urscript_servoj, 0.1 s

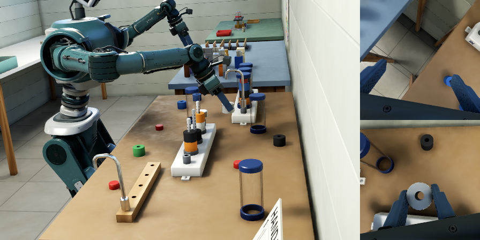R joints 91 49 -94 95 -107 61 36, 593 -220 142, 50 13 -86, 26 -97 0, 38. L joints 139 106 -112 121 -104 100 39, 345 504 234, 37 18 -91, 44 -90 0, 110. Torso joints 417. Base. Camera 753 -1750 588, -20 93 -30, 98 18 -8
servoj([1.5942, 0.8575, -1.6391, 1.6663, -1.8696, 1.0648, 0.6324]) # right
rq_move(166) # right
servoj([2.4334, 1.8416, -1.9492, 2.1153, -1.8127, 1.7537, 0.6809]) # left
rq_move(0) # left
set_torso([0.417])
set_base([0.000, 0.000, 0.0000])

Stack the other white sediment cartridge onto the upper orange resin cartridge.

servoj([1.6461, 0.9383, -1.6127, 1.8419, -1.8602, 1.1531, 0.7097]) # right
rq_move(189) # right
set_base([0.000, 0.000, -0.0001])
